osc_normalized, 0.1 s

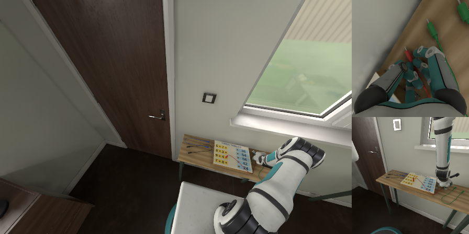R 627 -384 19, 59 -25 -77, -71 30 -64, 19, tips 0 28 100, 23 -8 147, 9 9 146, -8 9 146, -24 -8 147. Base. Camera 19 204 1017, 65 17 -74, 25 -97 0

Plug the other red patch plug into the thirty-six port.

[0.000, 0.000, 0.000, 0.000, 0.000, 0.000, 1.00, 0.000, 0.000, 0.000, 0.000, 0.000, 0.000, 0.000, 0.000, 0.000, 0.000, 0.000, 0.000, 0.000, 0.000, 0.000, 0.000, 0.000, 0.000]
